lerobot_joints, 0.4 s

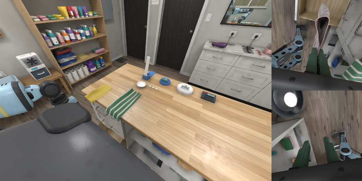R joints 15 102 -44 128 64 -45 -45, 239 -458 798, 0 -1 -100, -100 0 0, 31. L joints 119 122 -112 127 92 -78 -86, 202 490 896, 1 -26 -97, 100 0 1, 3. Torso joints 452. Base. Head 35 42. Camera 155 48 1374, 61 43 -67, 57 -82 0
{"right_j1.pos": 14.8, "right_j2.pos": 102.0, "right_j3.pos": -43.6, "right_j4.pos": 128.3, "right_j5.pos": 63.8, "right_j6.pos": -44.6, "right_j7.pos": -44.6, "right_grip.pos": 28, "left_j1.pos": 118.6, "left_j2.pos": 122.2, "left_j3.pos": -112.3, "left_j4.pos": 126.7, "left_j5.pos": 92.2, "left_j6.pos": -78.1, "left_j7.pos": -86.5, "left_grip.pos": 3, "t1.pos": 452.1, "forward.pos": 0.0, "left.pos": 0.0, "turn_left.pos": 0.0, "pan.pos": 34.9, "tilt.pos": 42.0}

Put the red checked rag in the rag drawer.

{"right_j1.pos": 14.9, "right_j2.pos": 102.3, "right_j3.pos": -43.6, "right_j4.pos": 128.4, "right_j5.pos": 63.9, "right_j6.pos": -44.5, "right_j7.pos": -44.5, "right_grip.pos": 28, "left_j1.pos": 116.2, "left_j2.pos": 123.1, "left_j3.pos": -122.9, "left_j4.pos": 126.0, "left_j5.pos": 85.7, "left_j6.pos": -67.3, "left_j7.pos": -88.4, "left_grip.pos": 2, "t1.pos": 451.2, "forward.pos": 0.0, "left.pos": 0.0, "turn_left.pos": 0.0, "pan.pos": 34.8, "tilt.pos": 42.1}
